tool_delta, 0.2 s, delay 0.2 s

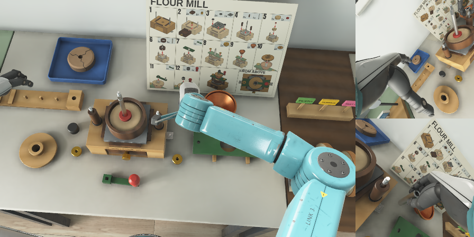R 37 803 398, 0 100 0, 6 0 100, 13, tips 16 33 124, 24 62 125, 6 61 125. L -384 685 336, 0 100 0, -32 0 -95, 96, tips 16 26 115, 21 -120 116, 4 -120 117. Base. Camera 918, 1 91 42, 100 -2 0

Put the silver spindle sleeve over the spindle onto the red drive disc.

R531513458500500495487t501518494i498489496m500492497 L500500500t500500500i500500500m500499501
